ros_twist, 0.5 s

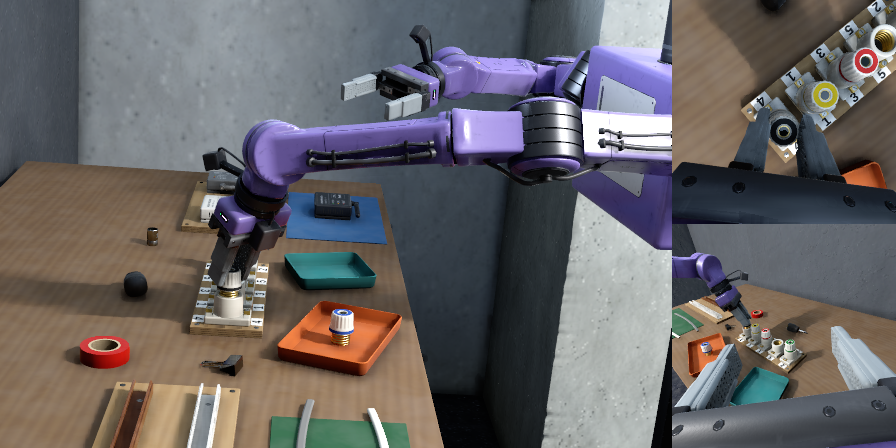R 474 -235 1064, 82 54 -16, 56 -82 13, 94. L 726 114 885, 22 -36 -91, -84 -54 1, 30. Camera 862 1573 1412, -18 -94 -29, -98 17 7

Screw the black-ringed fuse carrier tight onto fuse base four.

right_twist: {linear: {x: 0.000, y: 0.001, z: 0.000}, angular: {x: 0.00, y: 0.00, z: 0.00}}
right_gripper: {position: 0.094}
left_twist: {linear: {x: 0.000, y: 0.002, z: 0.000}, angular: {x: 0.00, y: -0.01, z: 0.69}}
left_gripper: {position: 0.045}
